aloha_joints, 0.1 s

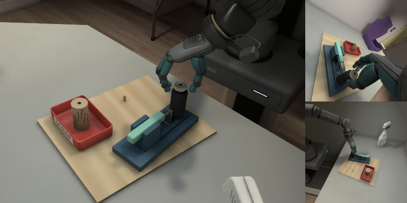R joints -30 10 -11 106 -39 60 93, 479 44 870, -2 -1 -100, 56 -83 0, 35, tips 12 16 104, 20 63 105, 5 62 105. Torso joints 391. Camera 918 315 1259, -61 -46 -65, -65 76 6
[-0.515, 0.180, -0.191, 1.848, -0.687, 1.055, 1.626, 0.43, 0.012, 0.016, 0.104, 0.020, 0.063, 0.105, 0.005, 0.062, 0.105, 0.391]

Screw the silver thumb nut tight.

[-0.428, -0.007, -0.210, 2.065, -0.604, 0.610, 0.964, 0.43, 0.012, 0.015, 0.104, 0.020, 0.064, 0.105, 0.005, 0.062, 0.105, 0.391]
